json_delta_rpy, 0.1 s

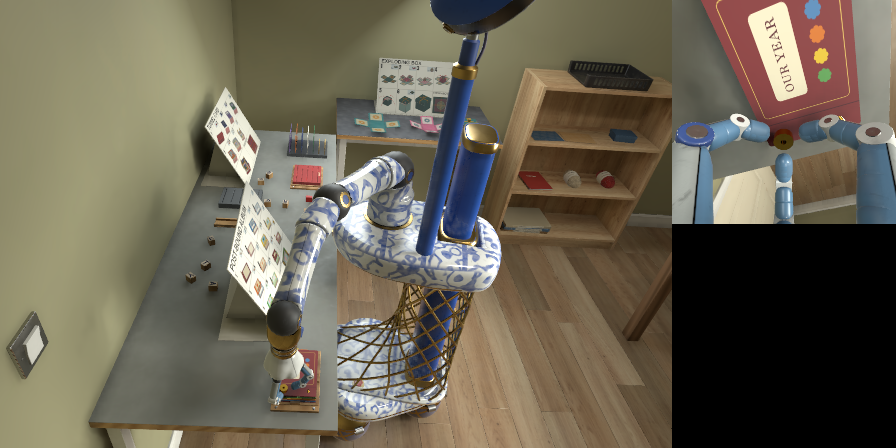R 246 606 44, 0 -1 -100, -78 62 -1, 33, tips 0 -24 133, 21 13 133, -21 12 132. Base. Camera 67 1292 1060, 10 -80 -59, -98 -17 7

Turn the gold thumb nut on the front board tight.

{"arm": {"position": {"x": 0.5, "y": 0.5, "z": 0.8}, "rotation": {"roll": 0.5, "pitch": -0.1, "yaw": 11.8}}}
